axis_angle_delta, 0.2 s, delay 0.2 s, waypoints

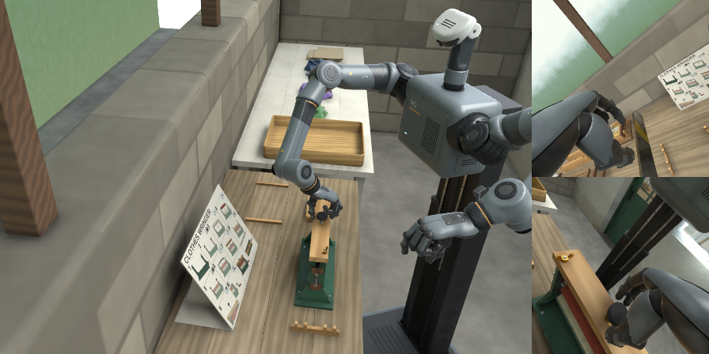R 441 -11 259, 1 0 -100, -100 3 -1, 46, tips 16 15 123, 26 78 125, 6 78 125, -13 40 66. L 443 493 510, 27 -7 -96, -93 23 -28, 26, tips 16 -18 124, 26 -75 125, 6 -44 75, -13 -40 67. Base. Camera 1028 1175 1225, -26 -80 -53, -95 30 2

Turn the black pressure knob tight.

right position: 0.0 0.0 0.0; rotation: -0.72 -0.35 -0.59 0.6; gripper: 3.9; thumb: 0.0 0.6 0.0; index: -0.1 -0.6 0.0; middle: 0.0 -0.6 0.0; ring: 0.0 0.0 -0.1
left position: 0.0 0.0 0.1; rotation: 0.20 -0.04 0.98 0.8; gripper: 2.5; thumb: -0.1 0.1 0.0; index: 0.0 0.0 0.0; middle: 0.0 0.0 0.0; ring: 0.0 0.0 0.0
base: 0.0 0.0 0.0
